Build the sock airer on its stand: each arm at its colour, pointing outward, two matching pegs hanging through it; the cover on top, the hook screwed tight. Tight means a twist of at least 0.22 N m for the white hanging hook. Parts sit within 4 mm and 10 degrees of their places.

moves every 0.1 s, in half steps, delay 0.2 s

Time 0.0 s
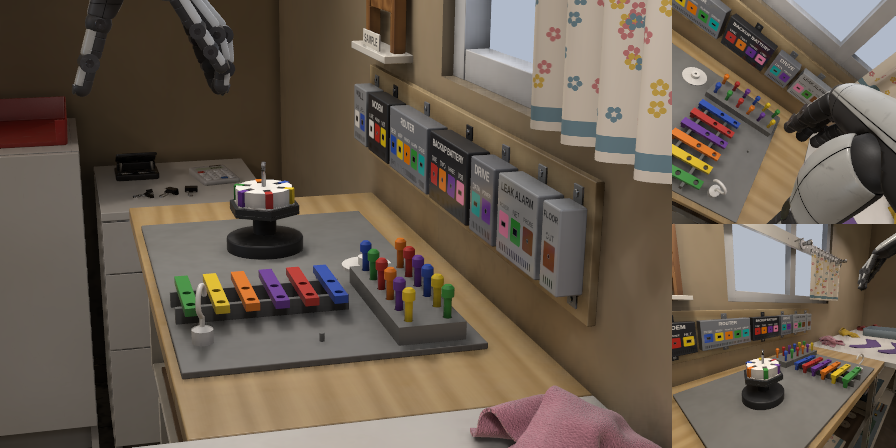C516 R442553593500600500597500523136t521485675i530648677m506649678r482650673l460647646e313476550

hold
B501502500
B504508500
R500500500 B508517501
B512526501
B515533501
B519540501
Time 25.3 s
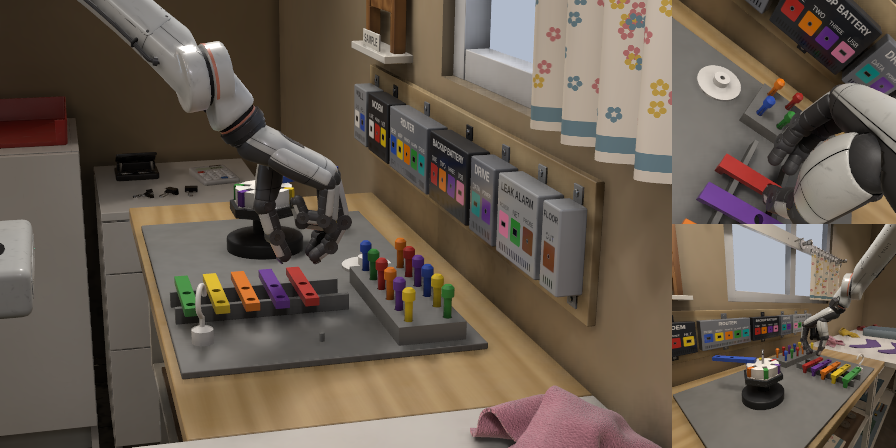C516 R487621636500600500597500524023t521544677i534588678m509589678r486557594l470555584e373503655

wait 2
R500518500
R504536501
R504542501
R502530501
R500522500
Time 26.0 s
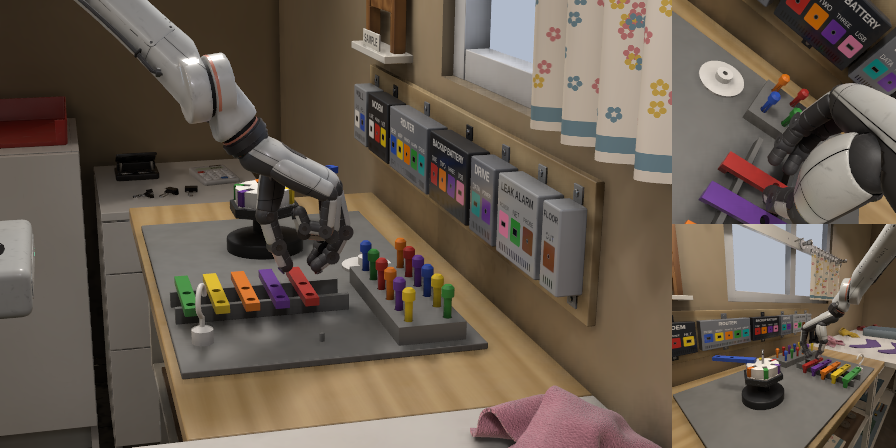C516 R487626637500600500597500524023t521544677i534588678m509589678r486557594l470555584e376504654

R502516501
R504514501
R504512501
hold
hold
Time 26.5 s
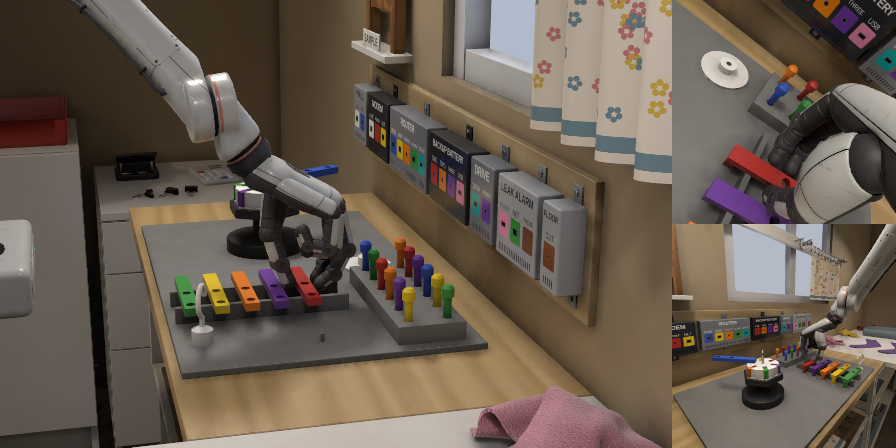C516 R488632637500600500597500524023t521544677i534588678m509589678r486557594l470555584e380506653

R498498501
hold
Rt500503500i500497500m500497500
Rt500505500i500495500m500495500
Ri500495500m500495500
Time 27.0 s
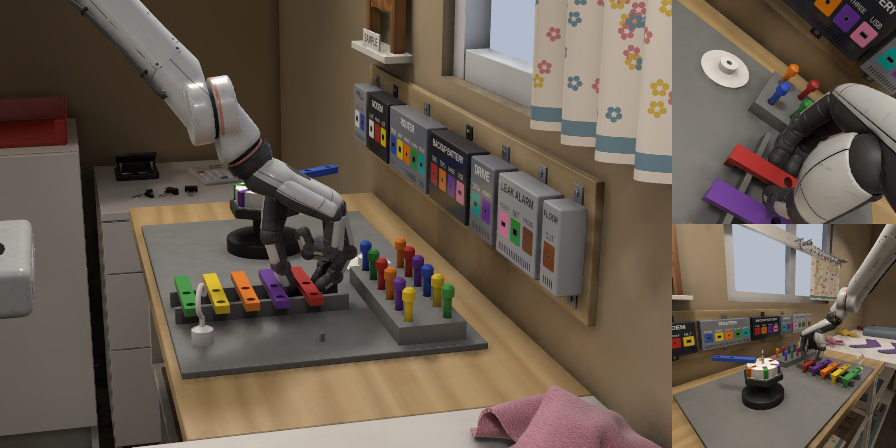C516 R488633637500600500597500524023t521544677i534588678m509588678r486557594l470555584e380506652

Rt500499500i500495500m500499500
Rt501511497i499495498m500495498r500500498l500500499
Rt502523492i498491496m499490495r500500496l501501496
Rt503533488i497487495m499486493r500500496
Rt503530489r500500496l501501496
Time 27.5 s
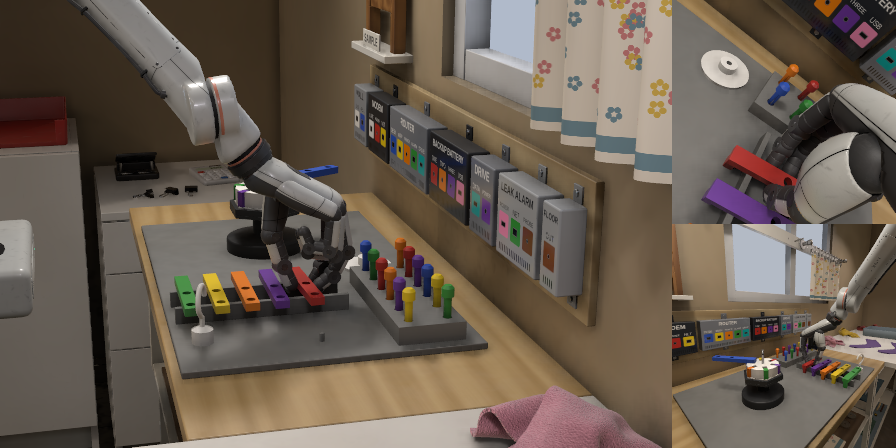C516 R488633637500600500597500524016t521547677i534583678m509585678r486557593l470555584e380506653

R498494499i497485495m499486494r500500496l501501496
R498472499r500500496
R496448505r500501496l500501497
R492432523r500501496l500501497
R486426544
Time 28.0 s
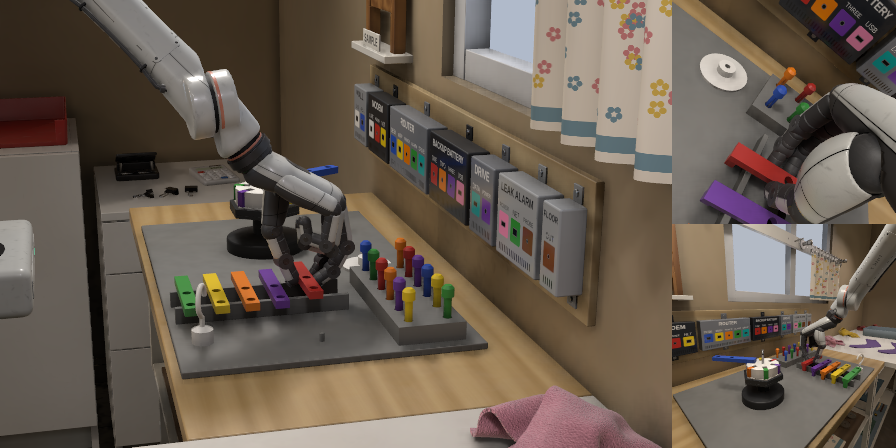C516 R488629637500600500597500524014t521549676i533584678m509584678r486557586l470557578e379506653

R480424563r499501496l500501497
R477426575
R473432582
R471436588r500502498l500501499
R470442593
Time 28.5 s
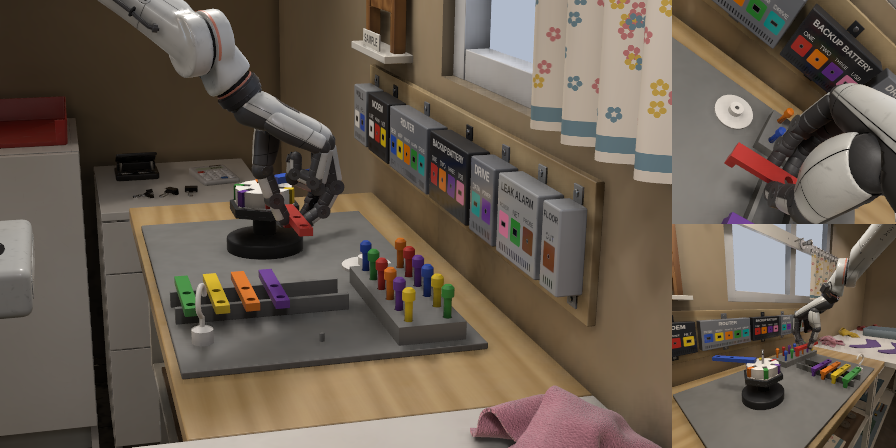C516 R484610652501600499597500524014t521549676i533584678m509584678r486558581l469559573e364501660

R469448595
R472460592r499502499
R474476584
R481500561
R487516538
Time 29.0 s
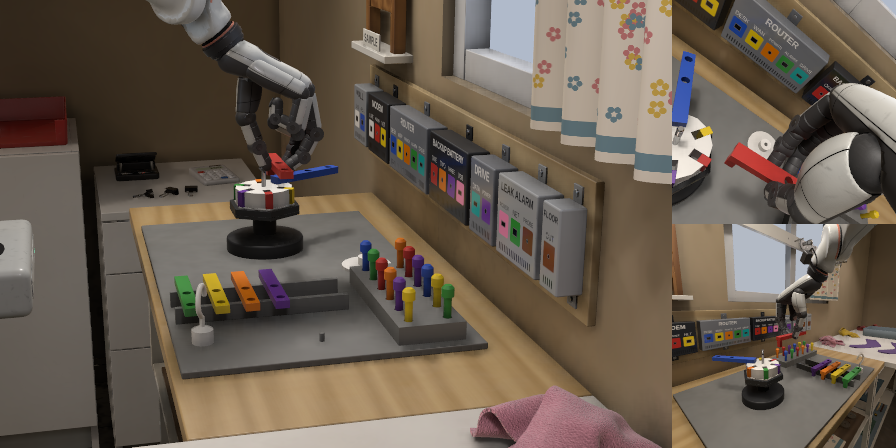C516 R476596676501600499597500524014t521549676i533584678m509584678r486561579l469560573e348499665

R494514515
R497506503
hold
hold
hold
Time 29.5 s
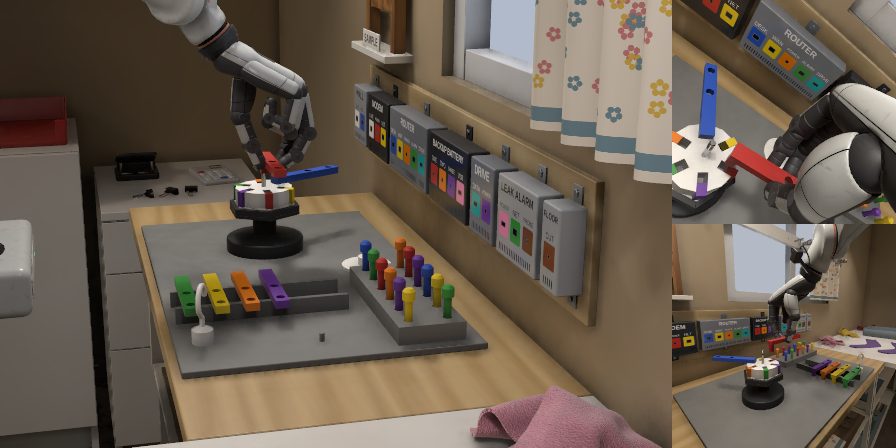C516 R474599683500600500597500524014t521549676i533584678m509584678r485561579l469560572e346499665

hold
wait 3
R502514501499500496500
R503526503498502493500
R501530502
R500524500
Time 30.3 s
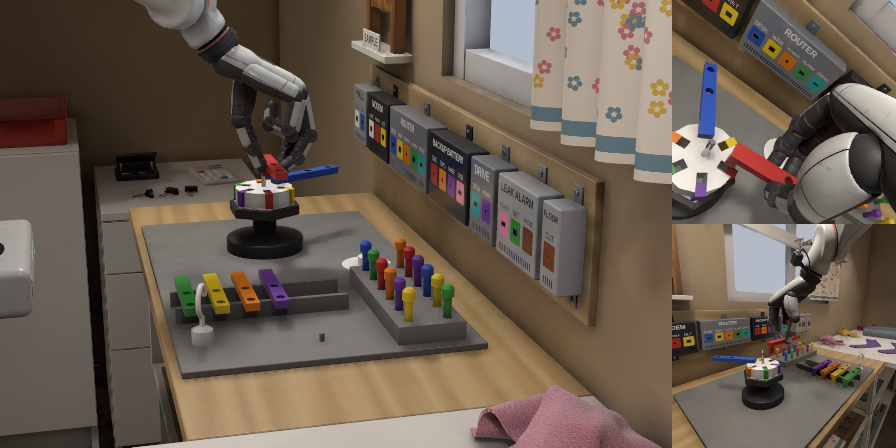C516 R474601683502600499597499524014t521549676i533584678m509584678r485561579l469560573e346499665

R499518498
R498514499
R498510499
R500508500t502529490
R501510498
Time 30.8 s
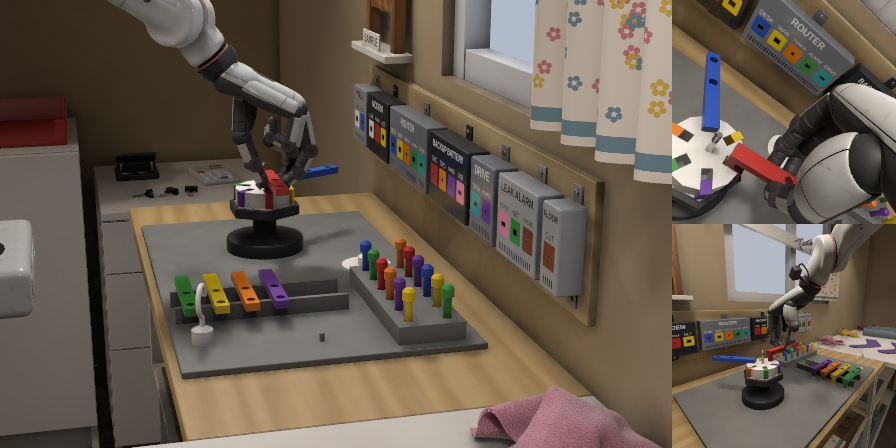C516 R475606684503600499597498524014t521549676i533584678m509584678r485561579l469560572e348499665

R499512498
R498512499
R500514500
R500514500
R498512499
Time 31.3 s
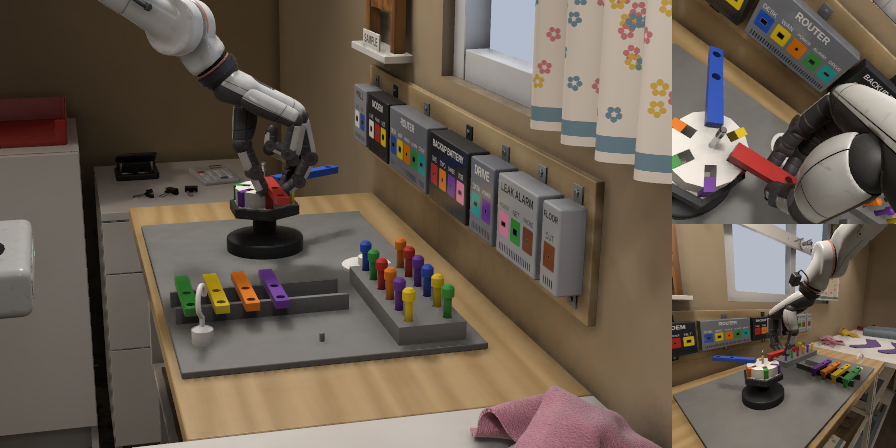C516 R475610684503600499597498524014t521549676i533584678m509584678r485561579l469560572e350499665

R498506499
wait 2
Rt502522492i499489496m499489495
Rt500507498i500496499m500496499
R498496499t500499500i500501500m500501500
R498494499t500499500i499502500
R500486500t500499500i499502500m500502500
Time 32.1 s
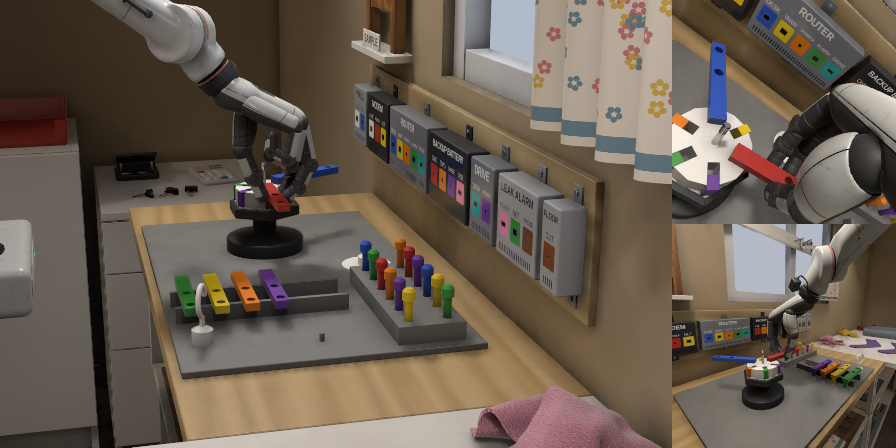C516 R475612684503600499597498523015t521548676i534584678m509585678r485561579l469560573e351499665

R501478498t500498500i500502500m500502500
R499466496i500502500m500503500
R499458489
R501460473m500501500r500499502l500500503
R501470451r500497509l501497507
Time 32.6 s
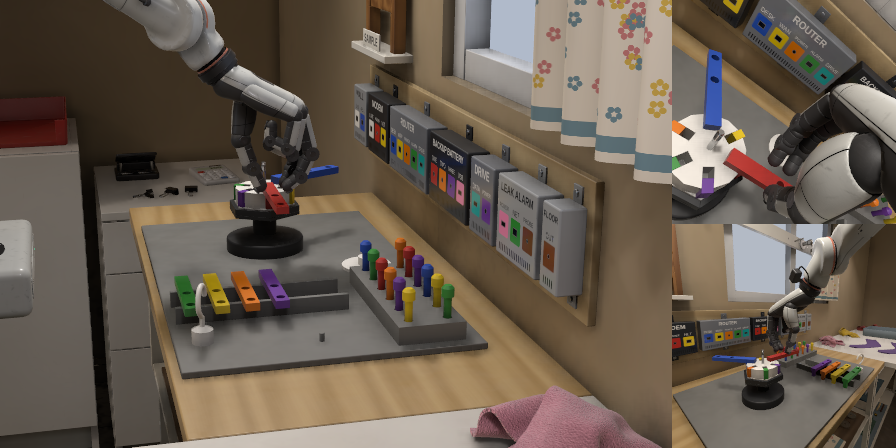C516 R475606683503600499597497524022t521545677i533588678m509588678r485561579l469560572e349499665

R503486424501500502500r500498506l502495507
R504498405i501501500r501496506l501497507
R503514399501500502500r501498505l500500504
R502522397l500501504
R503532401499498502500r500500503
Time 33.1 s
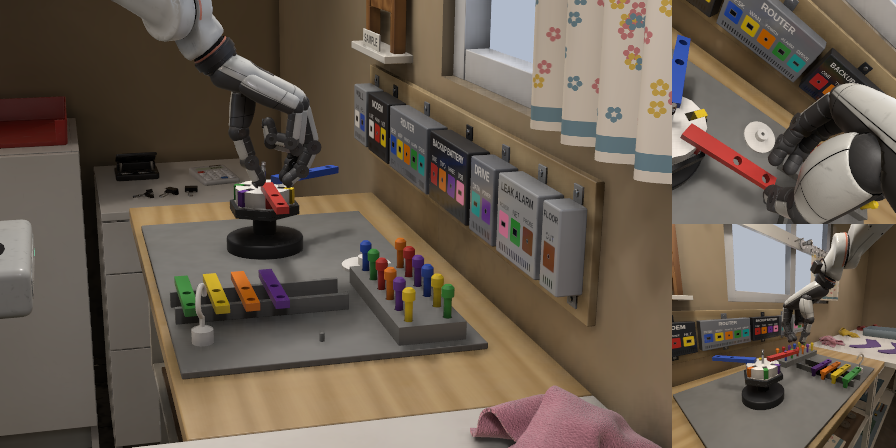C516 R475602666502600500597498524022t521545677i533588678m509589678r486557588l469555581e347499665

R502538405r499500502
R502552411499500502500r499501502l501499501
R501558421r500501502
R501560444
R500554469
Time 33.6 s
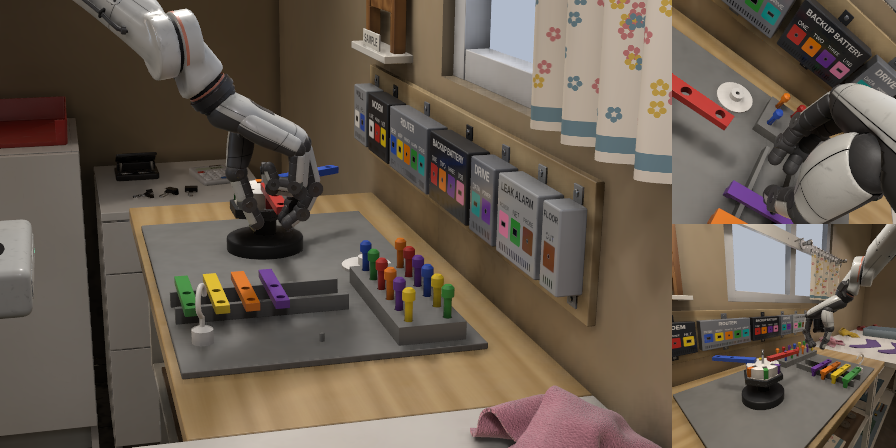C516 R476612640500600502597499525023t521545677i534589678m509589678r486557593l470556584e359500661

R499534489
hold
R498496501498500499500
hold
hold
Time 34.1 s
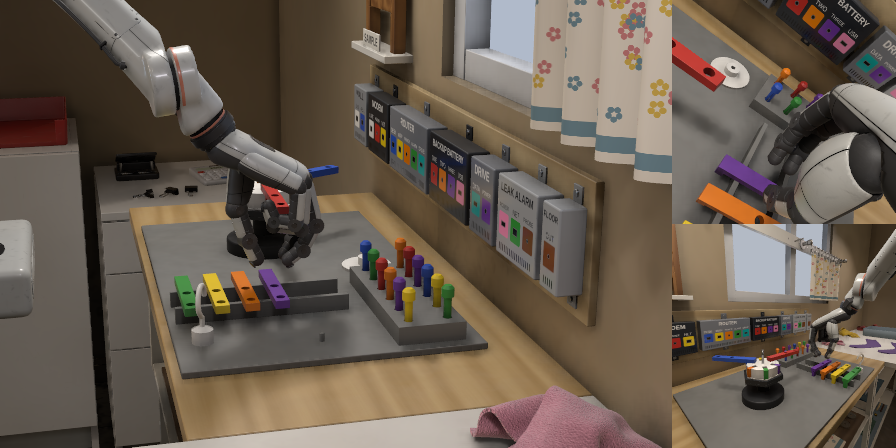C516 R477622634500600501597499524023t521545677i534589678m509589678r486557593l470555585e367502656

hold
hold
R501518502
R503536505498500501500
R503540503
R502530501500500500500
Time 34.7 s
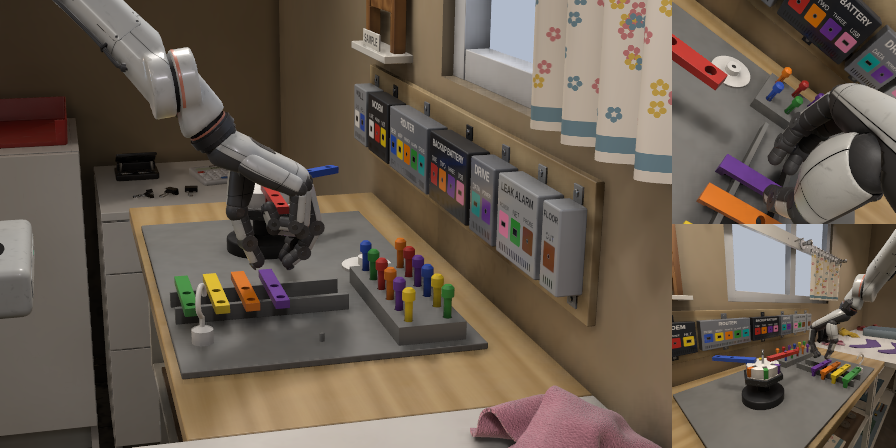C516 R477624634500600501597500524023t521545677i534589678m509589678r486557593l470555585e367502656

R502522501
R501518502
R501514502
R502512501
R502506501
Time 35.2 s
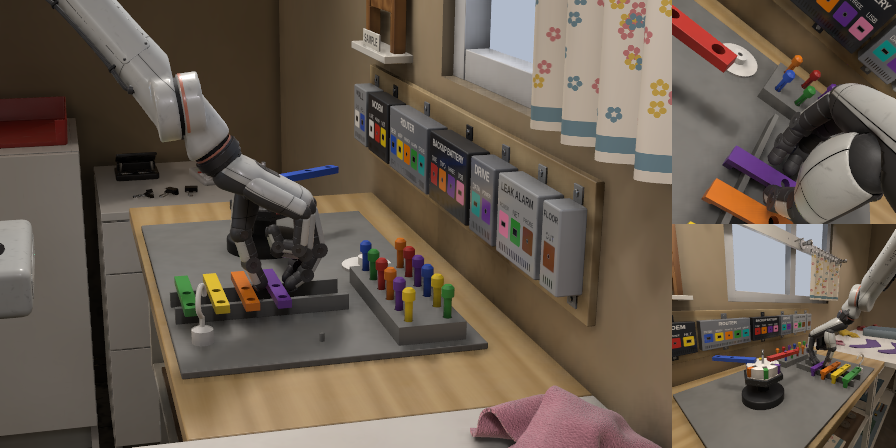C516 R478632634499600500597501524023t521545677i534589678m509589678r486557593l470555585e373503654

hold
hold
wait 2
Rt501503500i500497500m500496500
Rt501505500i500494500m500494500
hold
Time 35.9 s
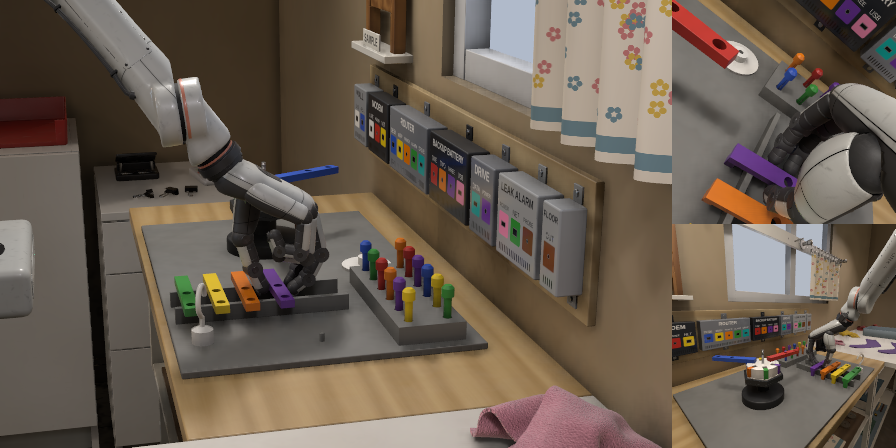C516 R478633634500600500597500524023t521545677i534589678m509589678r486557593l470555585e374504653

Rt500499500i500494500m500499499
Rt501511497i499495498m500495497r500500499l500500499
Rt502523492i498490496m500489495r500500496l501500496
Rt504533488i497487495m499485494
Ri497486495r500500496l501501496
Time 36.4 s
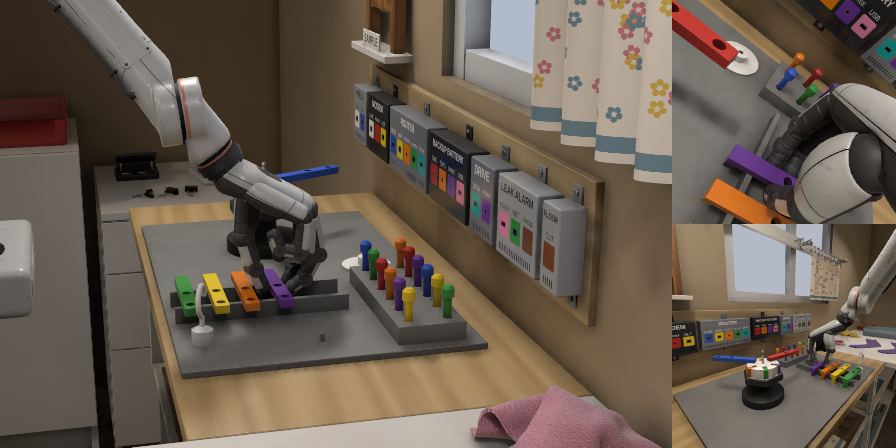C516 R478633634500600500597500524016t521547677i534583678m509584678r486557593l470555584e374504653

R498494499t503530489r500500496l501501496
R498470499i497485494m499485493r500500496
R499444502r499501496l500501497
R496420507500504500500r499501496l500501497
R491410516500508500500
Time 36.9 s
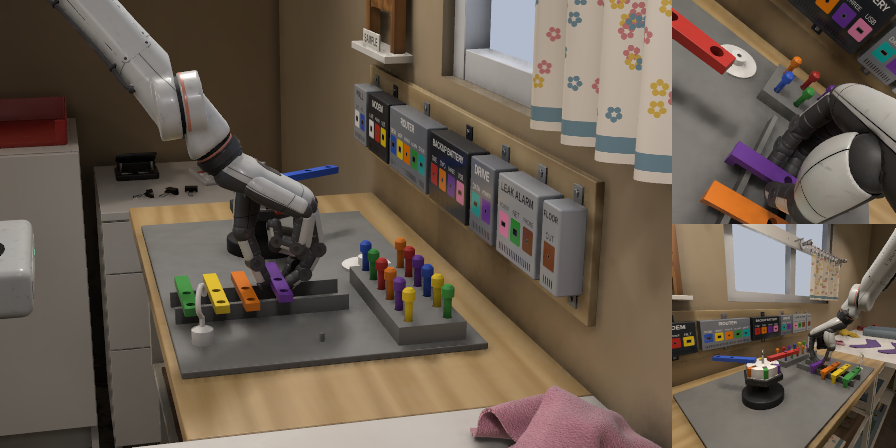C516 R478629634500600500597500524014t521549676i533584678m509584678r487557586l470556578e372503654

R485412533500516500500r500501496l500501497
R478426548500526500500
R477442552500528500500
R477454552499526502500r499502499l500501498
R478466550499526502500
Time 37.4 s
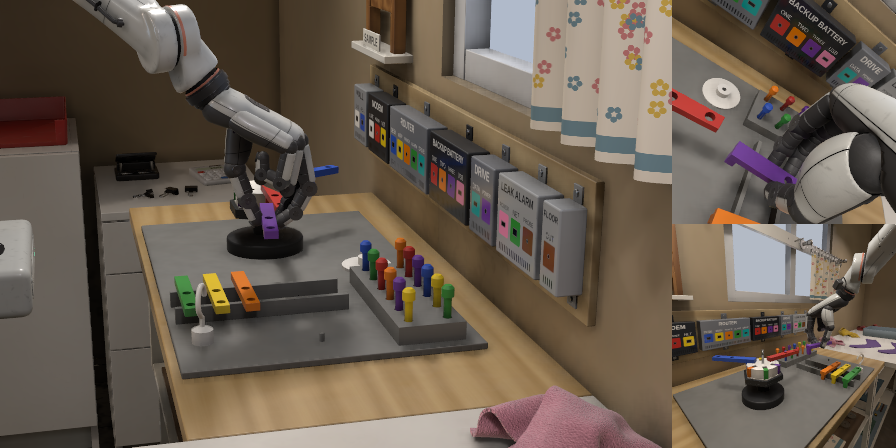C516 R475608643501600500600499509014t521549676i533584678m508584678r486558581l469558574e355500662

R478472550499526502500
R478474550501526502500r500502499
R478476550502526501500
R477478552500528500500
R475482553499528502500
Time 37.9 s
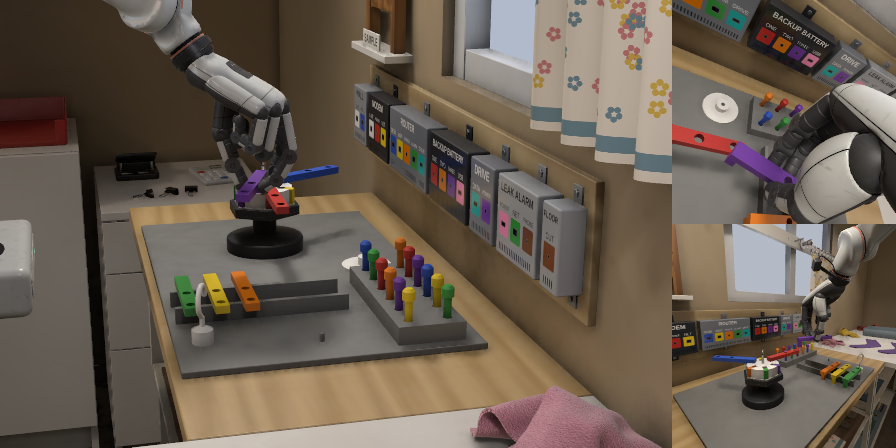C516 R469599656500600500599500485014t521549676i533584678m508584678r486560580l469559572e340500666

R474482557501532502500
R472484563502534501500
R470488569500536500500
R470492569499536502500
R471500567501536502500
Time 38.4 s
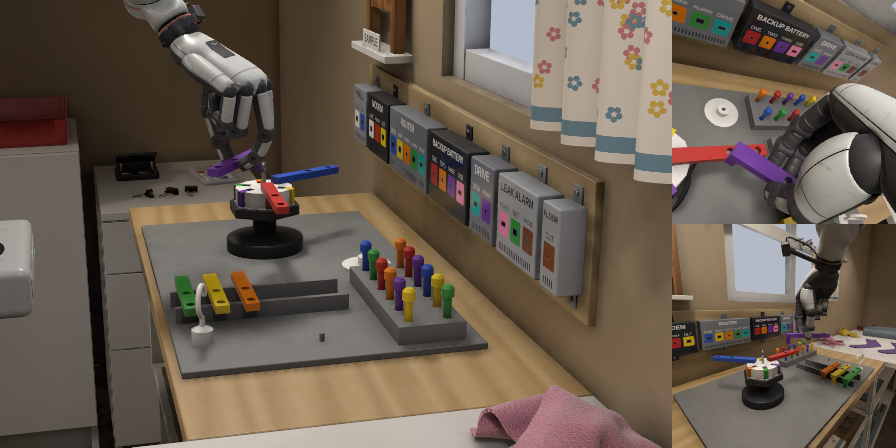C516 R461594672501600500590499456014t521549676i533584678m508584678r486561580l469559572e332501662

R472508565501536502500
R474520555501530504500
R480530540501520504500
R489528524503512505500
hold
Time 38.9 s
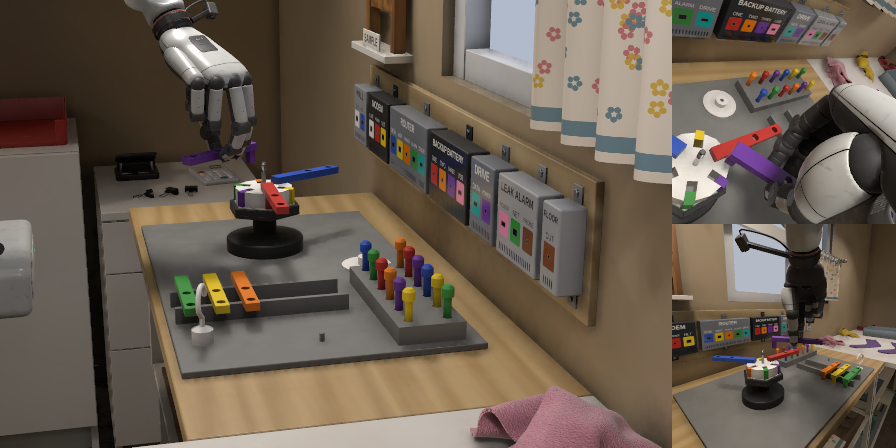C516 R454596688502600499572498431014t521549676i533584678m508584678r486561580l469559572e339500660

R498504499
hold
hold
hold
R502510499498500501500
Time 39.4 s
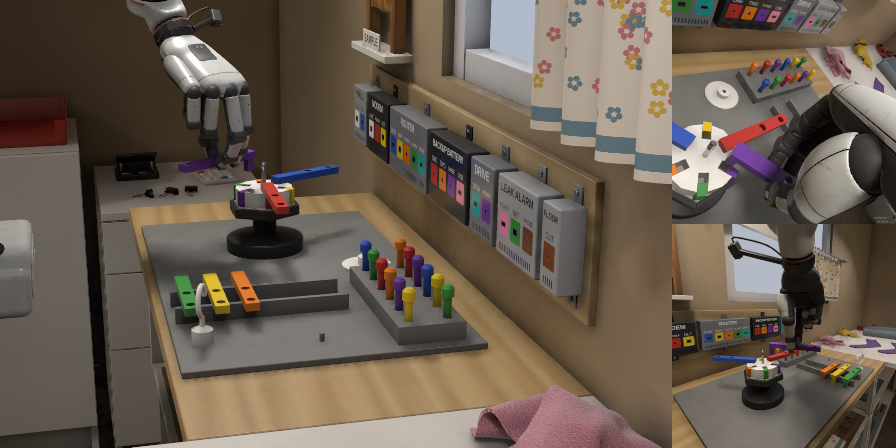C516 R453599690500600500570500428014t521549676i533584678m508584678r486561580l469559572e342500661

R503524497495500503500t502530489i498486495m500486494
R503528497
R501526498
R499518498
R498512499
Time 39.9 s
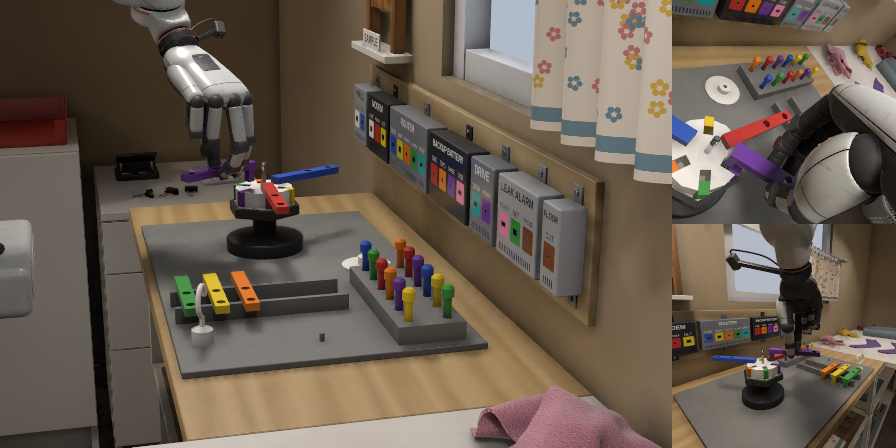C516 R454604690498600498570500428014t521549676i534584678m510584678r486561580l469559572e345499663

R500508500
R500510500
R499510498
R499512498
R501514498
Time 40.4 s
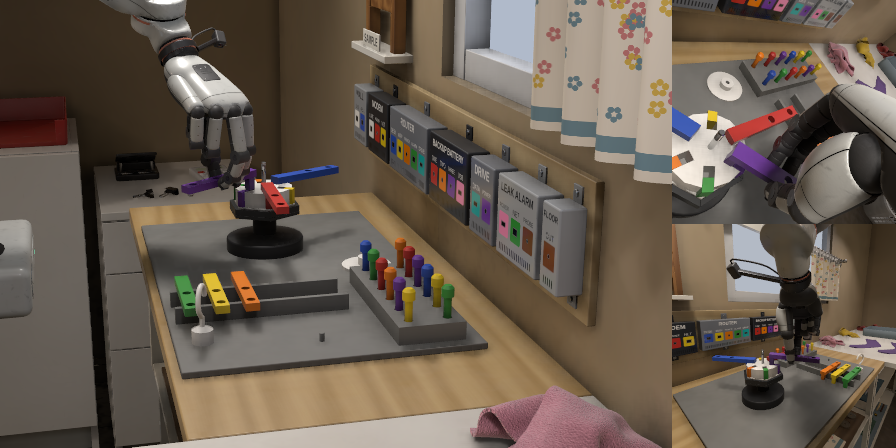C516 R454607690499600498570500428014t521549676i534584678m510584678r486561580l469559572e347499664

R500516500
R498518499m498484492
R498516499
R500510500
hold
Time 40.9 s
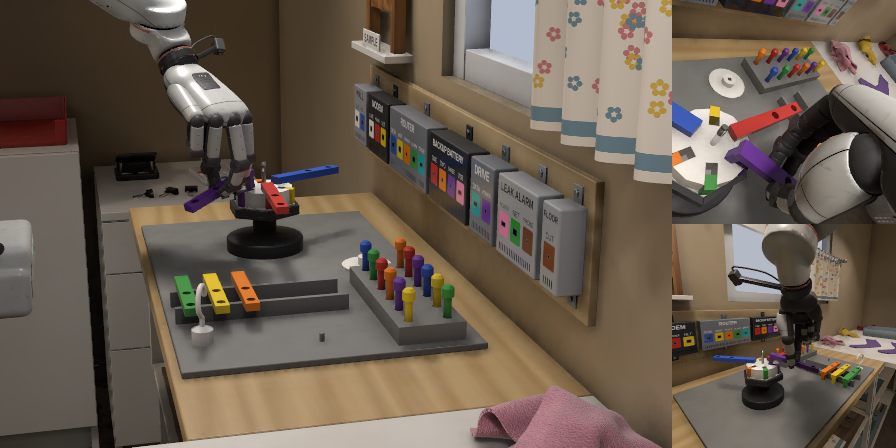C516 R454611690499600499570500428014t520549676i534583677m509585679r486561580l469559572e348499665

Rt505530489i498487496
hold
hold
hold
R499480498
R499456498
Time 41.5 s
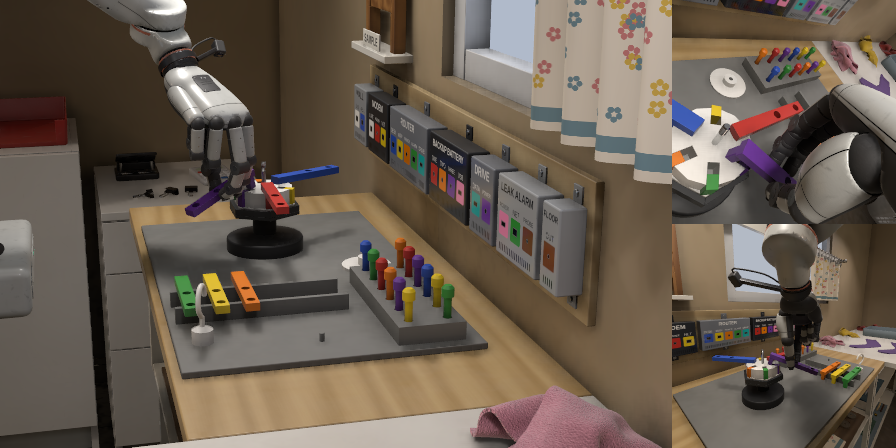C516 R454611690499600499570500428014t520549676i534583678m509585679r486561580l469559572e348499665

R500442500
R500444500
R500466500
R499488498
hold
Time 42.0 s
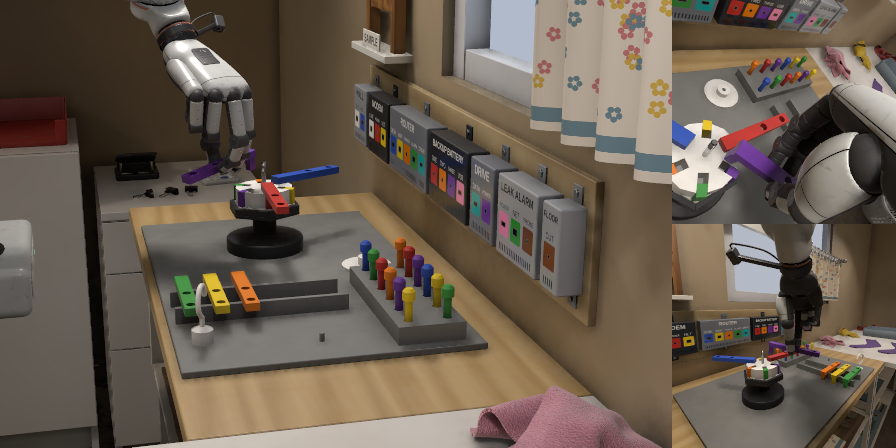C516 R454600690499600498570499428014t521549676i534584678m509584678r486561580l469559572e344499662

hold
R501504502492502508500t505530489i497486495
R505506505484506514500
R507510506481508517500
R505510504481510517500
R505510504481510517500
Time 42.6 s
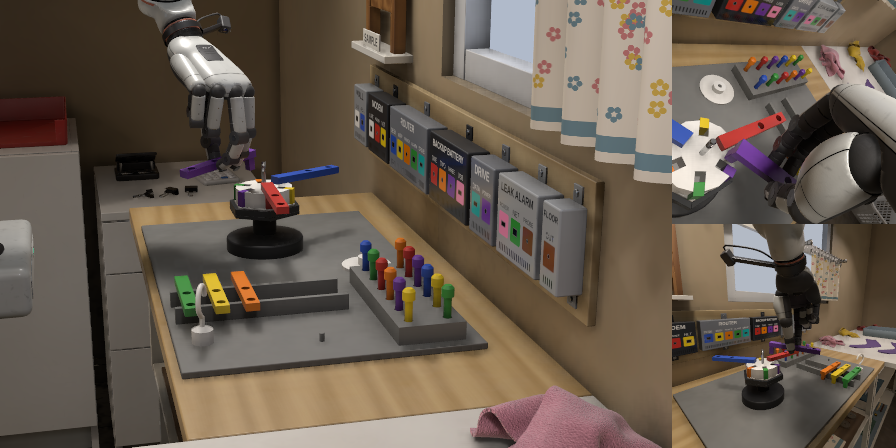C516 R454600690494600492568499427014t521549676i534584678m509584678r486561580l469559572e349499665

R503510505483508516500
R501516502491504510500
R501520498
R499518498
R499514498
